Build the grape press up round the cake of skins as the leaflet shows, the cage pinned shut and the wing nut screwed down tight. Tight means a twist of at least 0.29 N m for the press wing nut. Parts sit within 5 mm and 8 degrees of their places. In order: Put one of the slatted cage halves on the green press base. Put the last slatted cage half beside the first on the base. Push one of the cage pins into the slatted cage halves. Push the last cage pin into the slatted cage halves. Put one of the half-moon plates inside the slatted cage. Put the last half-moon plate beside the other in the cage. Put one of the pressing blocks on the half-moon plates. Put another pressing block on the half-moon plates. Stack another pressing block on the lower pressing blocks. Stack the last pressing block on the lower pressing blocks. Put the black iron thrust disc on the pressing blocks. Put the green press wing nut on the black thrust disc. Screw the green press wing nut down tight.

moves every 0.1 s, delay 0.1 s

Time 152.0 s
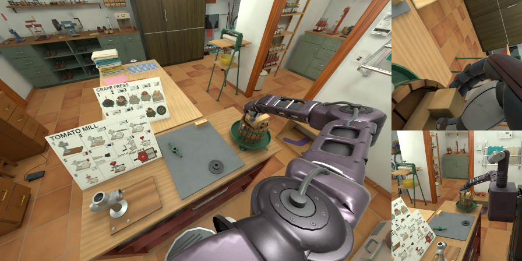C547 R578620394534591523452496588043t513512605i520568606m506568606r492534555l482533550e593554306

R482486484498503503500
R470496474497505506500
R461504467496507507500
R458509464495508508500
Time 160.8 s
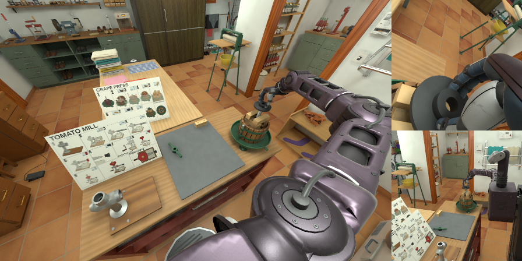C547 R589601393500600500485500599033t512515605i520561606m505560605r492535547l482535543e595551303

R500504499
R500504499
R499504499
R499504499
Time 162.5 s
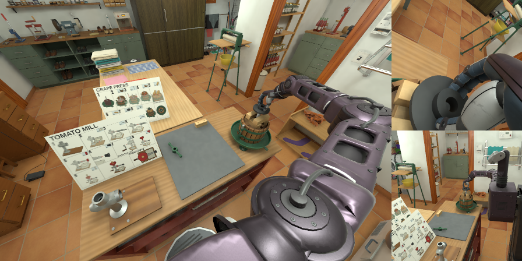C547 R590605393498600500485499599033t514515605i519561606m505560605r491536547l482535543e595552304

R498510498
R498514498
R498513499t500521495
R499513498
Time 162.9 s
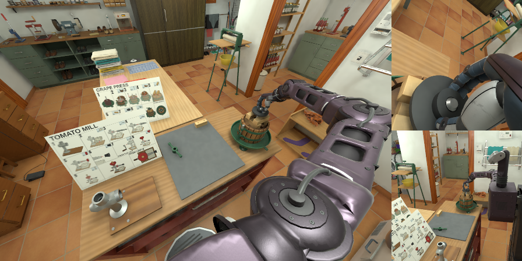C547 R590611393498600500485499599033t514515605i519561606m505560605r491536547l482535543e594552304

R498512498
R498507498
hold
hold
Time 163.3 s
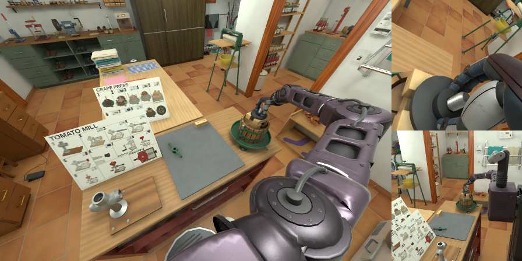C547 R590614393498600500485499599033t512515605i519561606m505560605r491536547l482535543e594553305

hold
R499499499t501511498i499494499m500495499
Rt501500500i500499500m500499500
Rt500498500i500502500m500502500
Rt500496500i500504500m500504500
Rt500492500i500510500m500510500r500500501l500500501
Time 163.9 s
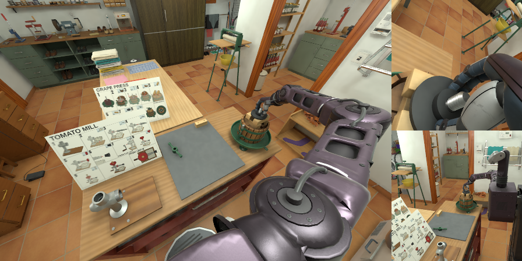C547 R590615393498600501485499599038t513512605i519563606m505562605r491536547l482535543e594553305

Rm500510500r500498505l501498502
Rt500497500i500506500m500506500r500499504l500498504
Rr501498504l500499503
Rr500499504l500500502
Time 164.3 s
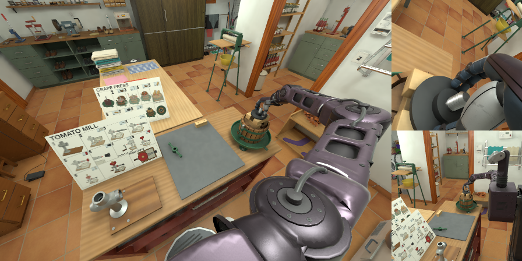C547 R590614393498600501485499599052t513507605i519571606m505571605r491534551l482533546e594553305

Rr500499504l500501503
Rr500501503
Rr500500502l500500501
Ri501499500r500500501l500500501
hold
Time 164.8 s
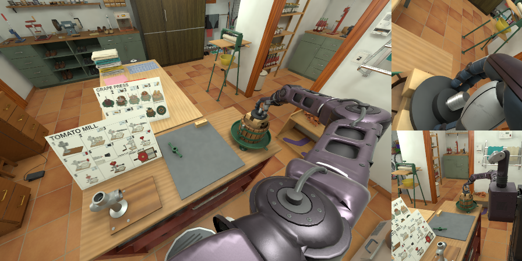C547 R590615393498600501485499599050t513508605i520570606m505571605r491534555l482533550e594553305

hold
Rl501500501
R498500499l501499501
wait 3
R499487499
R498476498t500501500m500499500
R493471496500501500500t500506500i499498500m500497500r500500499
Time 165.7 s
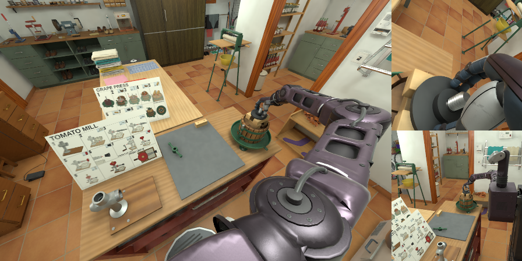C547 R590612393498600501485499599050t513508605i520570606m505571605r491533555l482533550e594552304

R485476495500502500500t501513499i499494499m500494499r500500498l500500498
R471492492500505499500t500504500i500498500m500498500r500501500l501500500
R455510489500508499500t500497500i500501500m500502500r500500501l500500501
R445521487500510500500l500500501
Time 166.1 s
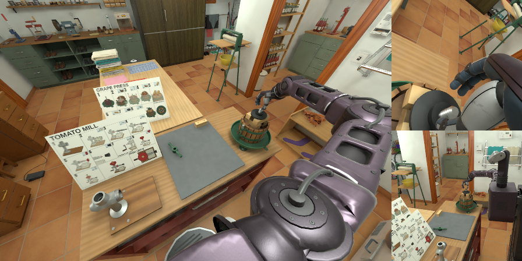C547 R579607390499600501492499600041t513514605i520567606m505567605r492534555l482533550e596551302

R442524487500511501500
R441524487499512500500
R440524486500513500500t500499500
R440523486500514500500
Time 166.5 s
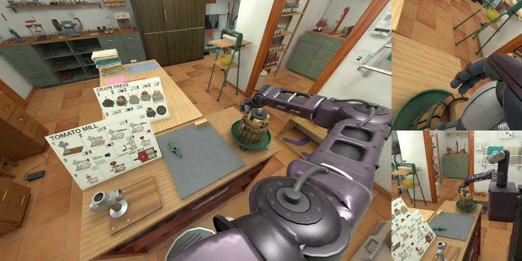C547 R560615385500600500505500600047t513510605i520569606m505570605r492533556l482533550e592554307

R441522487500515500500e475515527
R441522487500515500500
R441521487500515500500
R441523486499515500500
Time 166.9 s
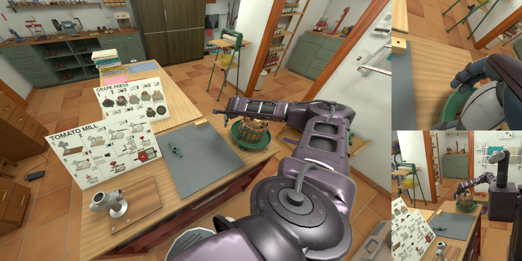C547 R537624380500600501525499597048t513509605i520569606m505570605r492533556l482533550e580561318

R441523486500515500500e452521528
R441524485500514500500e446510528
R440523485500514500500e434496530
R442521487500515500500e429488526
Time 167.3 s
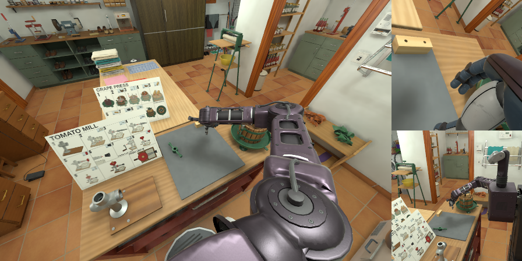C547 R513634374500600500544500590048t513509605i520569606m505570605r492533556l482533550e559565329

R442520487500515499500e423490519
R443521486499515499500e421495510
R442522485499515500500e419499501
R442521486500514500500e419504492
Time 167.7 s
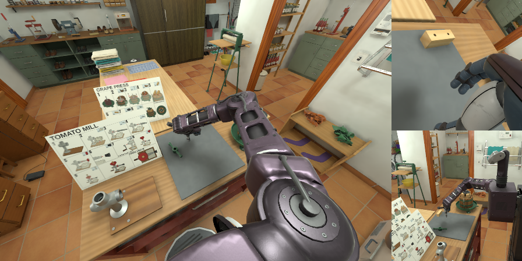C547 R488644368500600499564500577048t513509605i520569606m505570605r492533556l482533550e527563334

R445521486500513500500e426510483
R457523489500510500500e442520480
R473524492500507500500e463525481
R489517496
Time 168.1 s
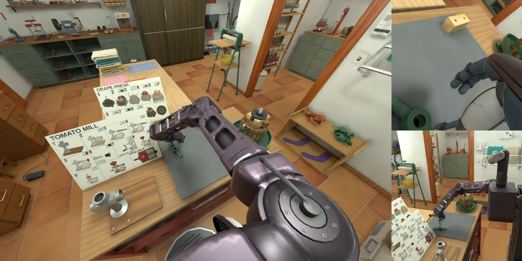C547 R472652365501600499574500567048t513509605i520569606m505570605r492533556l482533550e504570327

hold
R500500499
hold
hold
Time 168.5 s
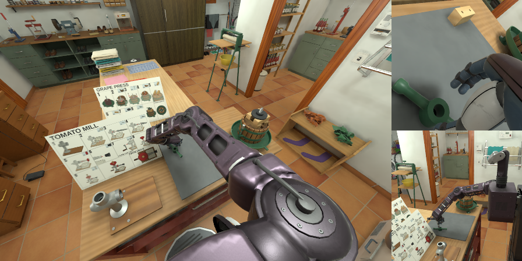C547 R470655364501600499575500566048t513509605i520569606m505570605r492533556l482533550e502572326

hold
hold
R501500499
hold
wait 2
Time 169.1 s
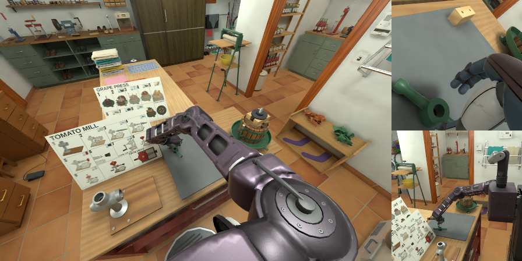C547 R470655364501600499575500566048t513509605i520569606m505570605r492533556l482533550e502572326

R500508499501499501500
R500517499
R500522499
R499519499
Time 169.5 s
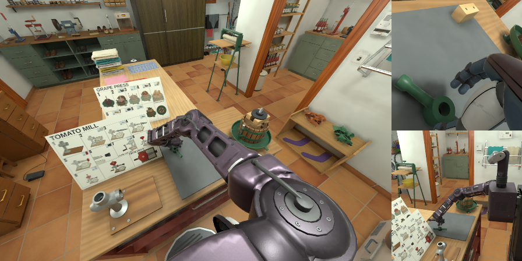C547 R470661364500600500574500567048t513509605i520569606m505570605r492533556l482533550e501576324

R499512498
R500505498
hold
Rt500505500i500495500m500495500
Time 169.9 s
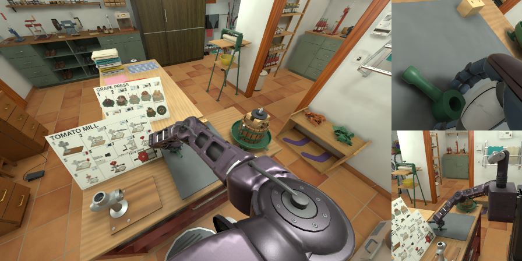C547 R470664364500600500574500567048t513509605i520569606m505570605r492533556l482533550e500579322

hold
Rt500505500m500495500
Rt500504500i500494500m500495500
Rt500504500i500494500m500495500
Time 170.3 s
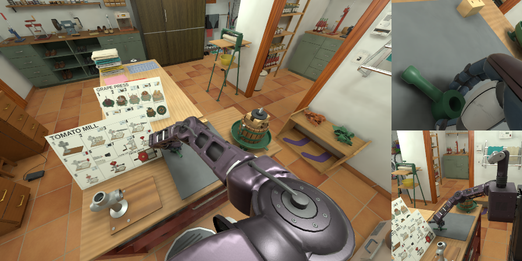C547 R470664364500600500574500567037t513514605i520564606m505564605r492533556l482533550e500579322

Rt500504500i500494500m500495500
Rt500499500i500494500m500495500
Ri500494500m500495500
Ri500499500m500495500
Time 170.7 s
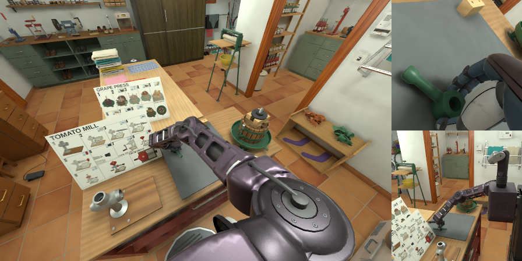C547 R471664364500600500574500567032t513514605i520558606m505558605r492533556l482533550e500579322

Ri500500499m500495500
Rt500505499i500496499m500499499
Rt500511498i499492498m500497498r500501498l500500499
Rr500500497l501500498
Rt501511498m500495498
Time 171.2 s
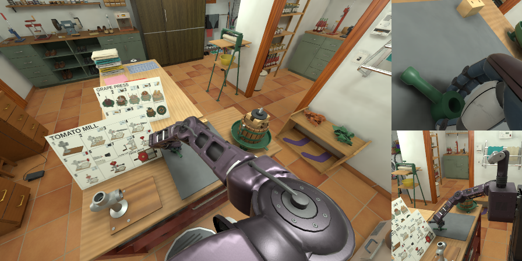C547 R470664364500600500574500567029t513515604i520556606m505557605r492534555l482533550e500579322

Rt501511498i499492498r500500498l501500498
Rr500500498l501500498
Rr500500498
Rr500500498l500500498
R500493499
R502481500500499500500r500500498l500500498
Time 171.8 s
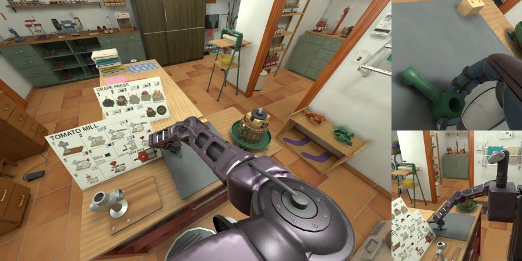C547 R470664364500600500574500567029t512515604i520556606m505557605r492534551l483533546e501579322

R509471505501496500500
R521465511500492500500t502513498i499492498m500495498r500500498l500501498e529465523
R534464517500487500500t502515498i499491498m500494498r500501498e540461524
R542463523500483500500t502516497e550459521
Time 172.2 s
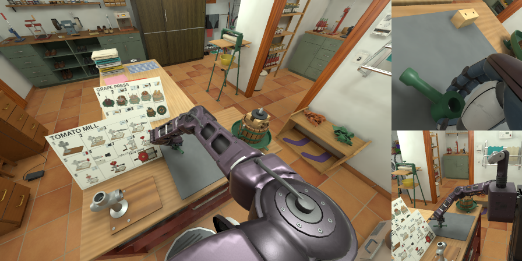C547 R478652369500600501567500574029t513515604i520556606m505556605r492534549l482534544e512566331

R547463525500482500500l500501499e557465516
R548463525499481500500i498490497r500501499e563473510
R547463524499481499500e570483502
R547463525500481500500e569490496
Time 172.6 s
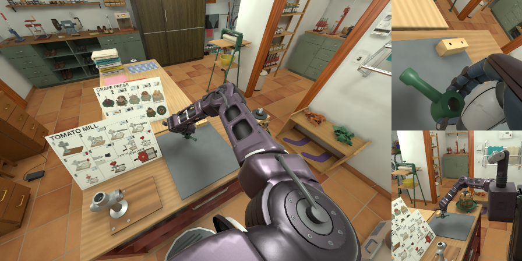C547 R496638379500600500545500589028t513515604i520556606m505556605r492535547l482535543e536554335

R548462526501482500500e566488490
R547463525501482500500r499501500e560491486
R547462525500481500500e553493483
R548463524500481500500e547491481
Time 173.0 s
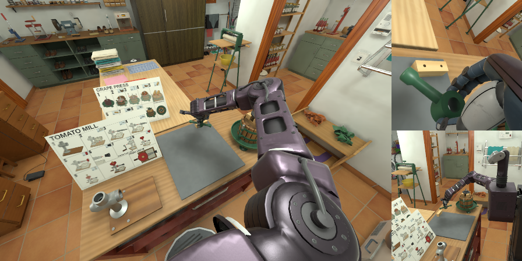C547 R515624390500600500521500598028t513515604i520556606m505556605r491535547l482535543e560551330

R551465521500481500500
R554467516501481499500
R557471510501482499500
R559475504500483500500
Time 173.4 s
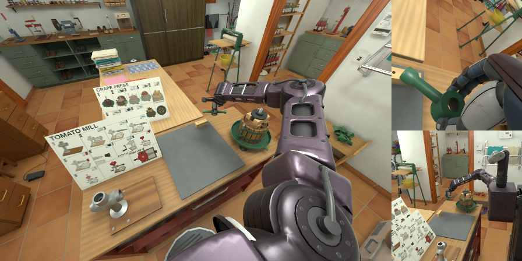C547 R533612397500600500499500600028t513515604i520556606m505556605r491536547l482535543e577549321

R560478499500483500500
R563480495500484500500
R562483491500484499500
R563484490500484499500
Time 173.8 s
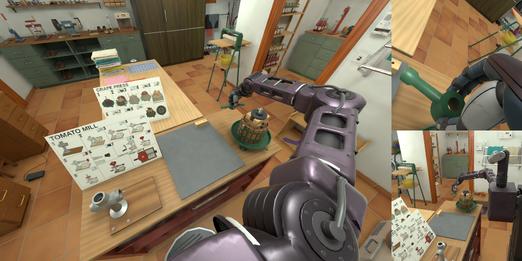C547 R561604397500600500474500597028t513515604i520556606m505556605r491536547l482535543e588551311

R561485490501485499500
R560485490500485500500
R550491491500487499500
R534502494500491499500
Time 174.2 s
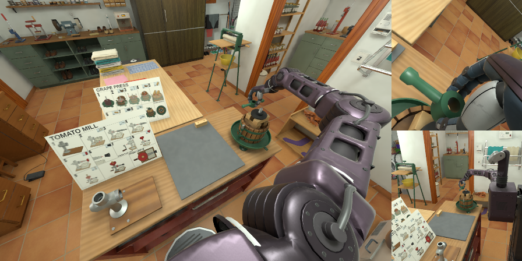C547 R582599394499600500458500591028t513515604i520556606m505556605r491536547l482535543e592552307

R518509497500495499500
hold
hold
R498498498
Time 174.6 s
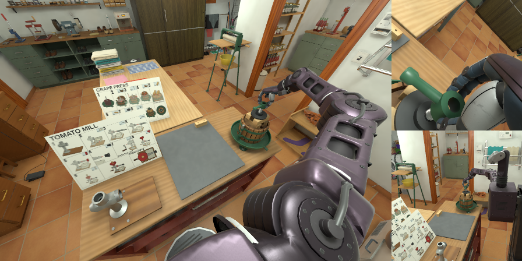C547 R589601393500600500452500588028t513515604i520556606m505556605r491536547l482535543e591552308

hold
hold
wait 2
R497498498
hold
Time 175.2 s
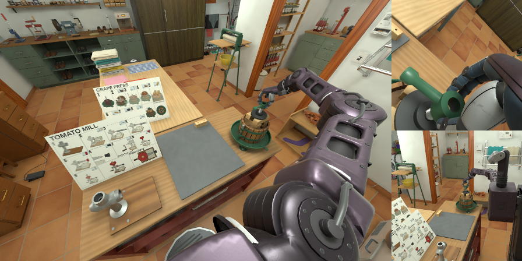C547 R589601393500600500452500588028t513515604i520556606m505556605r491536547l482535543e591552308

hold
hold
R499500498
R499502499
R499504500
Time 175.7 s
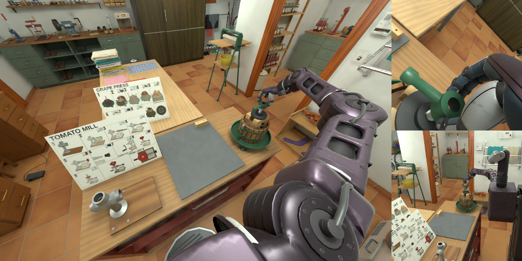C547 R589602393500600500452500588028t513515604i520556606m505556605r491536547l482535543e591552308

R498504500
R498505499
R498504498
R499504498
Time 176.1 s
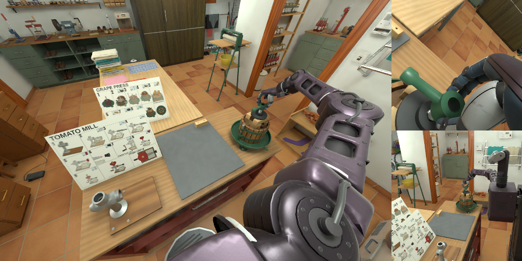C547 R589604394500600500452500588028t513515604i520556606m505556605r491536547l482535543e590552309

R499504498
R499504498
R499502498
R498498499
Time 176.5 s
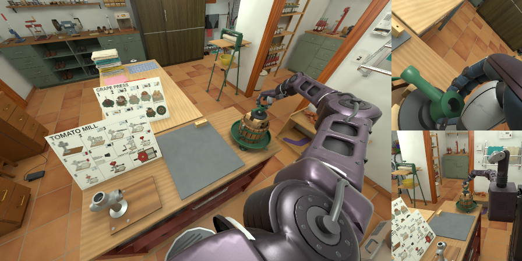C547 R589606394500600500452500588028t513515604i520556606m505556605r491536547l482535543e590552310

hold
hold
hold
hold
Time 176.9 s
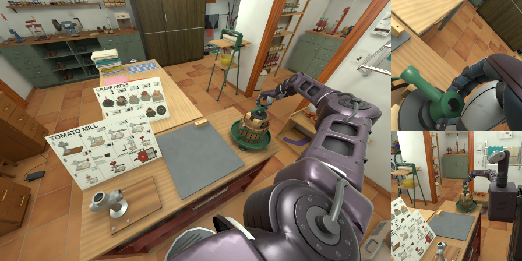C547 R589606394500600500452500588028t513515604i520556606m505556605r491536547l482535543e590552310

Rt501516497i499490497m500496499
R499498498500502500500
R499499498500510500500
R499499498499520500500
R499499498500527500500
R500499499500531500500
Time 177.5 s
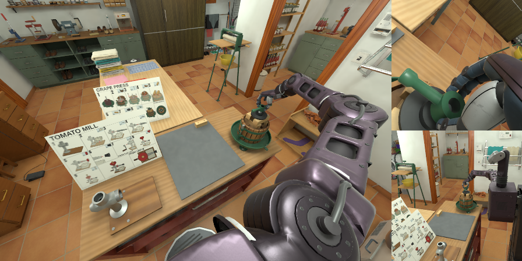C547 R589606393500600499473501596028t511515604i521555605m506557605r491536547l482535543e593553306

R500499499501532500500
R500499499500532500500
R500498499500529500500
R500499499500524500500t503512498i499493498
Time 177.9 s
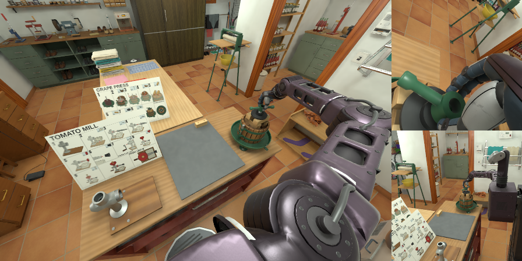C547 R590606394500600500510500599028t511515604i521555605m506557605r491536547l482535543e595553304

R500499499500515500500t501504500i500498500m500498500
Rt500499500i500501500m500501500
Rt500497500i500503500m500504500
Rt500495500i500505500m500506500
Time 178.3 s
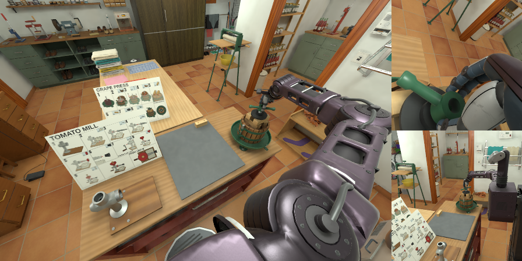C547 R590606394500600500528500596031t511514605i521556606m506558606r491536547l482535543e595553304

Rt501493500i500513500m500510500r500500501l500500502
Rt501496500i499510500r500498505l500499503
Rt501501500r500499504l501498505
Rl500499503
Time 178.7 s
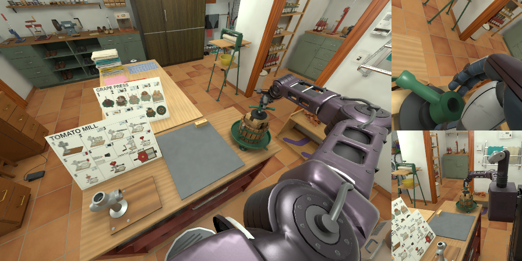C547 R590606394500600500528500596047t512508605i520568606m506568606r491534551l482534546e594553305

Rr500500502l500500503
R499499499i500499500l500500502
R499495499r500500502
R499491498t500505500i500495500m500494500r500500503l501499502
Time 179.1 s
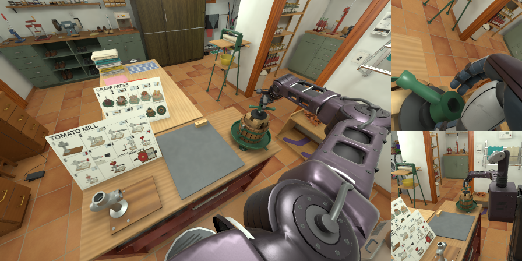C547 R590605394500600500528500596044t512511605i520567606m506568606r491534553l482533549e594553304

R498487497i500495500
R498486496t500505500i500495500
R499490497t500504500i500496500m500497500
Rt500504499i500497499m499497499
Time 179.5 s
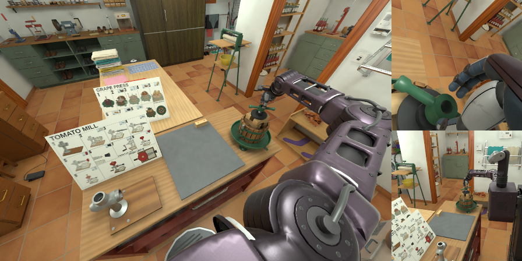C547 R590601393500600500528500596033t512516605i520562606m506562606r491534555l482532550e595553303

Rt500502500m500499500
hold
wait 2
R494498488501501499500t500505500i500496501m500494500
R490497477
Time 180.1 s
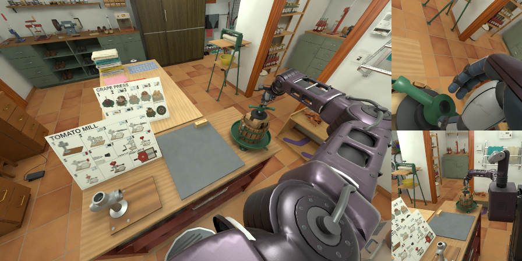C547 R589601391500600500528500596029t513519605i520560605m506560606r491534555l482532550e596553302

R490500471t500505500m500494500
R491505474t500505500i500494500m500494500e510507481
R488511484t500504500i500493500m500494500
R483514497t500504500i500493500m500494500
